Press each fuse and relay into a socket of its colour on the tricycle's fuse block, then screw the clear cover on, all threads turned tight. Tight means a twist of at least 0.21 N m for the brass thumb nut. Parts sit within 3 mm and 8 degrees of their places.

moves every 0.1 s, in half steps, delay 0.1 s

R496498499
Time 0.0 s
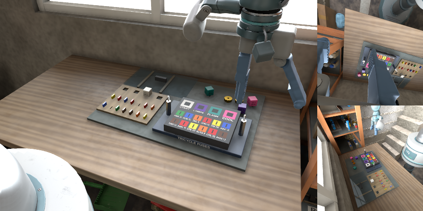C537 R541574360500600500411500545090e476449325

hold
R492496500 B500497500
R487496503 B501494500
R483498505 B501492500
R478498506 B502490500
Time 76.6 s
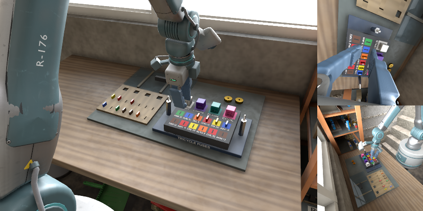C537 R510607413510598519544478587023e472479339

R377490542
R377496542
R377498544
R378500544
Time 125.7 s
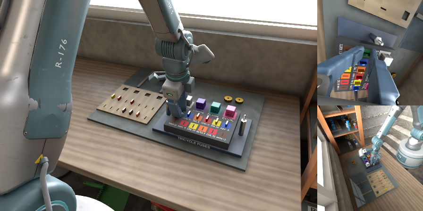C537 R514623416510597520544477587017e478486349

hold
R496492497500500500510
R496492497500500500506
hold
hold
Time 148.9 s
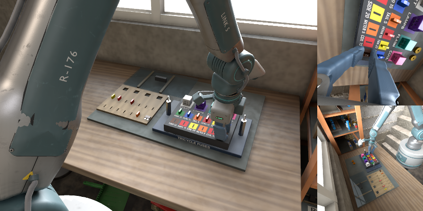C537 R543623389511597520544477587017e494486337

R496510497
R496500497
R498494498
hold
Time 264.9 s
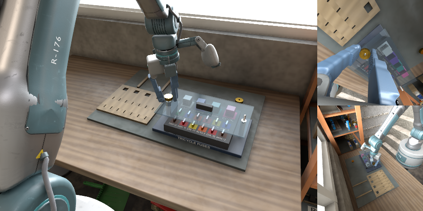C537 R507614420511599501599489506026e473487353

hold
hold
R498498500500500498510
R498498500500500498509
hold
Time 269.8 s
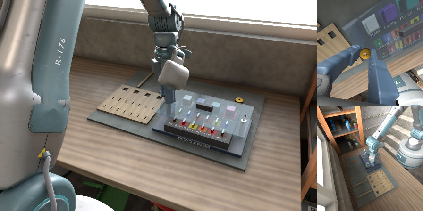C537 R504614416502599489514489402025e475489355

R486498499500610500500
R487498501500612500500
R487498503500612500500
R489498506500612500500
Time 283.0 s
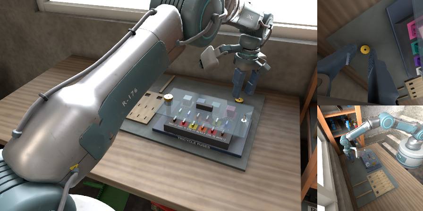C537 R564625436493600498405493470035e511530368

hold
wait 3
R494496499
hold
hold
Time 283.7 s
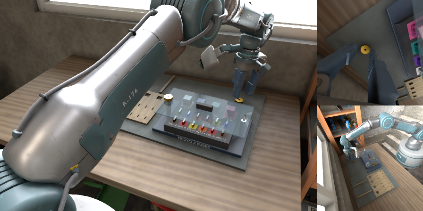C537 R564625436493600498405493470035e510530368

R498498498
hold
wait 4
R496506497500492500500
R497516495500484500500
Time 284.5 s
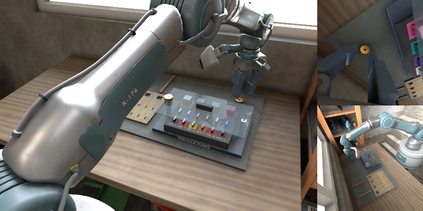C537 R564625436493600498405493469035e511530368

R497522495500480500500
R499520496500482500500
R497520495500488500500
R496518497
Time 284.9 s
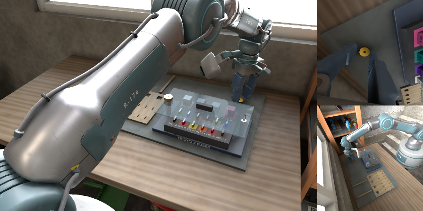C537 R564630436493600497410492457035e511533369

R498510500
R500502500500500498465
hold
hold
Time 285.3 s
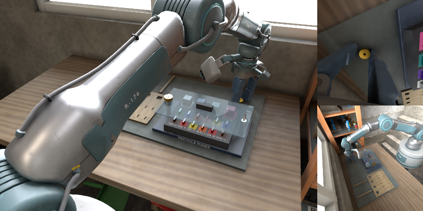C537 R564632436494600497410493457035e511534369

hold
hold
hold
R498494500
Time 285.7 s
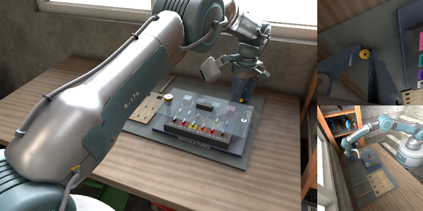C537 R564632436494600497410493457026e511534369

R498472498500492500500
R497444495500482500500
R493412486500470500500
R488396471500462500500
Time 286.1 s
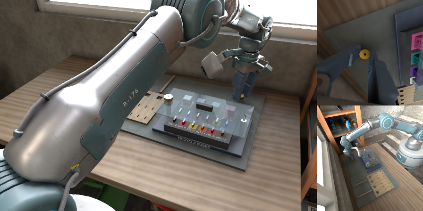C537 R564623435494600497416493447026e510528367

R482394441500458500500
R474406411500458500500
R466438387498458500500
R460468377498456500500
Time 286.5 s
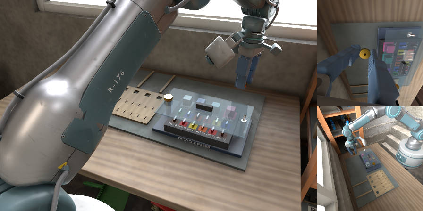C537 R560605419496600496435494424026e503505355

R461492382498456500500
R465500393498456500500
R472506408498458500500
R478510428498460500500
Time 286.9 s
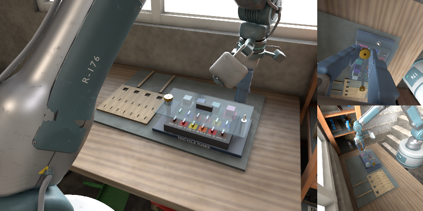C537 R554604397498600495462495408026e497491342

R485516454500468500500
R491520476500476500500
R494514491
hold
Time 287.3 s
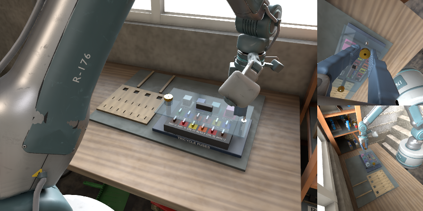C537 R552608390499600495479495402026e496489340

hold
hold
R509498496
R520500494
R522502494
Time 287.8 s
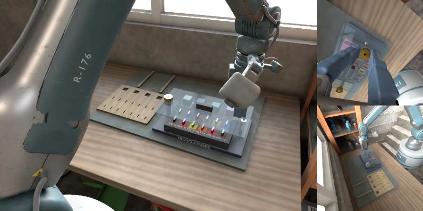C537 R553608390499600495479495402026e498490340

R515500495500500500500
R507500497
R500500498
R498504500
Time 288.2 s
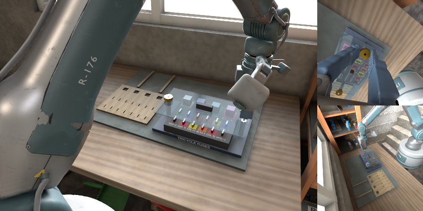C537 R557609389499600495479494402026e499491340

R496506499
R496508499
R496510499
R496510499
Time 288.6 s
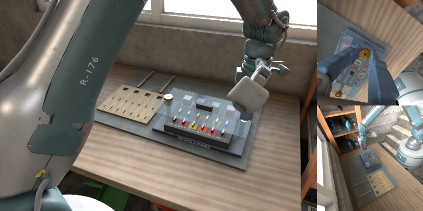C537 R557611389499600495479495402026e500492341

R496510499
hold
hold
R496500497
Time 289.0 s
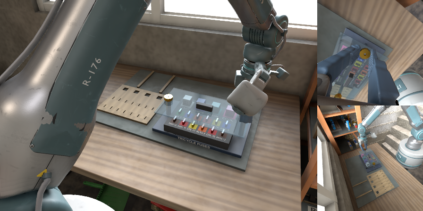C537 R557613389499600494479494402026e500492341

hold
R495500497500504500500
R492500498500526500500
R490498500500554500500
R487498503500582500500
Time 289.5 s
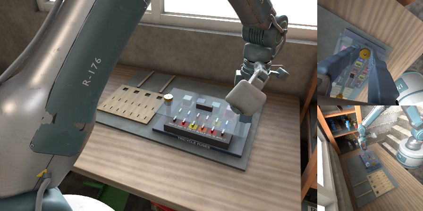C537 R556613390498600495467494406026e500492341

R487498505500602500500
R486498507502610500500
R488498510502610500500
R491498512502612502500
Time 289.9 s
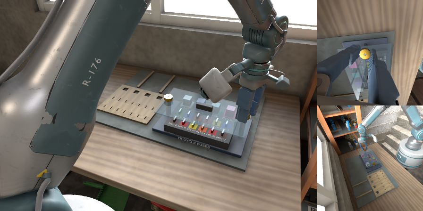C537 R554613391495600497414494450026e500492341

R493498513502612500500
R495498513502612500500
R500498512502612500500
R502498511500612500500
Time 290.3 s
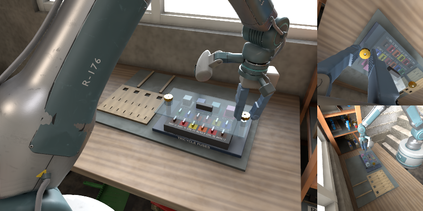C537 R554613394494600502404494527026e500492341

R504498511500612500500
R506498509502612500500
R509498506502612500500
R509498504500612500500
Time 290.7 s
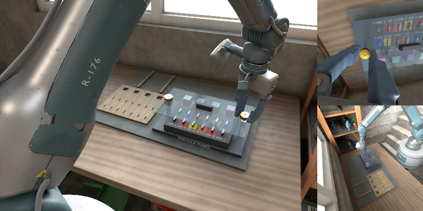C537 R556613396497600506452493588026e500492341

R510498502500612500500
R511498498500610500500
R511498496500610498500
R509498494500612498500
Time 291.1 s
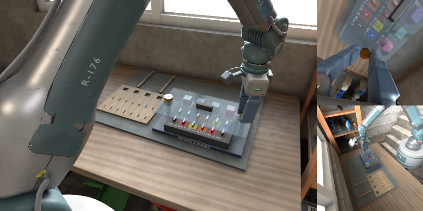C537 R558613396502600507529493596026e500492341

R508498491500612500500
R506498489500612500500
R505498487500612500500
R501498486498612500500
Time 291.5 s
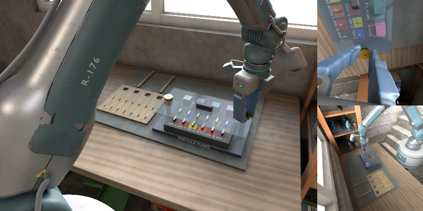C537 R560613395506600504588493546026e500492341

R499498485498610500500
R497498487500594500500
R496498489500574500500
R495498493498542500500
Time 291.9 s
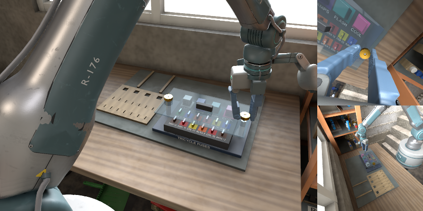C537 R561613392507600500597493477026e500492341

hold
hold
R496498497500500500500
hold
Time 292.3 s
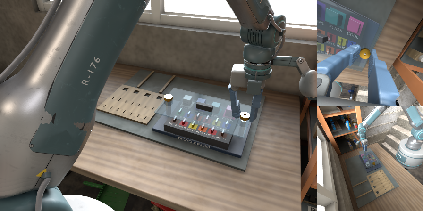C537 R561613392506600498593493465026e500492341

hold
R496498497500498500510
R496498497500498500509
hold
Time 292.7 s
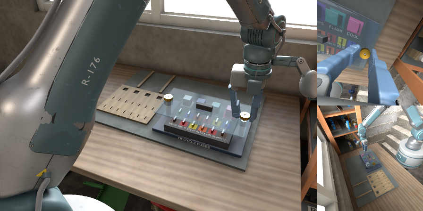C537 R561613392506600498593493464031e500492341

hold
R498498502
R500500500499500496500
R502500498498494491500
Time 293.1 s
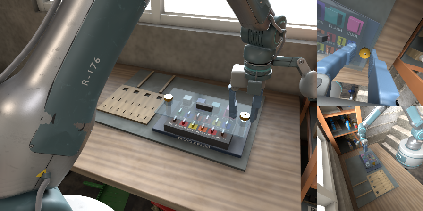C537 R561613391506600498593493464035e500492341

R502500502498472491500
R501498506499446496500
R500498512500418498500
R497496514500400500500
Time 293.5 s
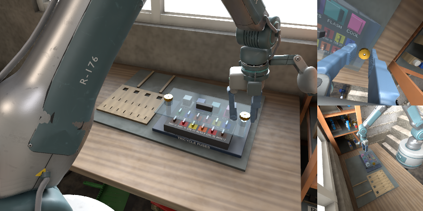C537 R561614392511599499599489489035e499491341

R495496513500390500500
R491496512502388500500
R489496512502388500500
R485496511502388498500
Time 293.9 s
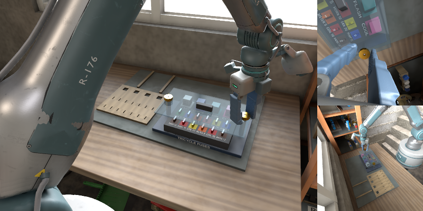C537 R560614395509599507578489562035e499491340

R484498509502388498500
R482498507502390500500
R481498502500390500500
R482498498500388500500
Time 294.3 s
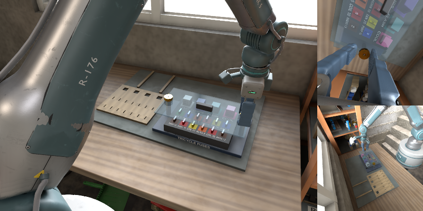C537 R558614397502599512511488599035e500491340

R483496494500388500500
R483496492500388500500
R484498490500388500500
R486498489500388500500
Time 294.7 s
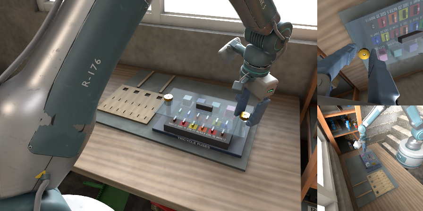C537 R555614396494599509437489577035e501492340

R489498485500390500500
R492498482500390502500
R495498483500388502500
R499496484500388500500
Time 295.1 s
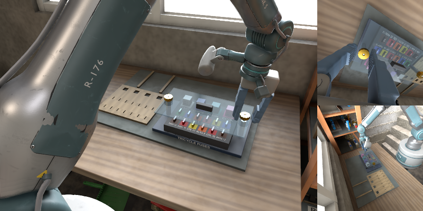C537 R553614393489599502401489509035e502494341

R501496484500390498500
R503496484498390498500
R507498487498388500500
R508498489500388500500
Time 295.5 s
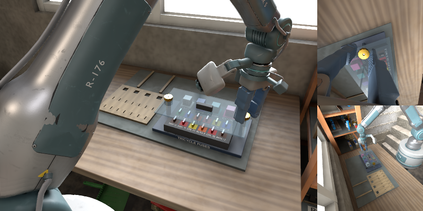C537 R554614390492599494424490436035e502494343

R510498490500390500500
R512496492500392498500
R511496496498406498500
R508498500498428498500
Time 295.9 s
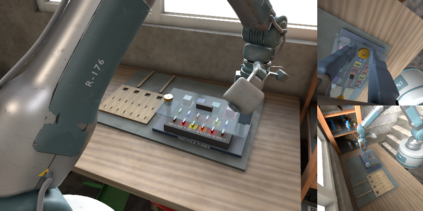C537 R557614389499599490491490401035e501494343

R504498503500460500500
R500498502500484500465
hold
hold
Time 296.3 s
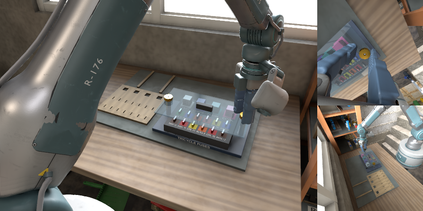C537 R558614389502599489517489402035e500494343

hold
R498496500
hold
R496496497500506500500
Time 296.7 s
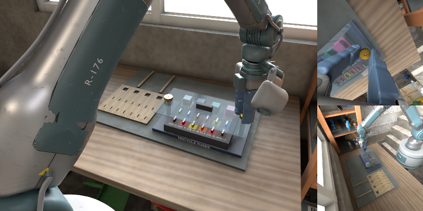C537 R558614389502599489517489402025e500494343

R495496497500528500500
R490496498500554500500
R488496500500582500500
R485496501500600500500
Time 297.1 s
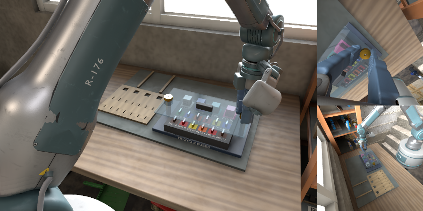C537 R557614389499599490491490401025e501494343

R485496503500610500500
R485496505500612502500
R486496507500612502500
R490496510500612502500
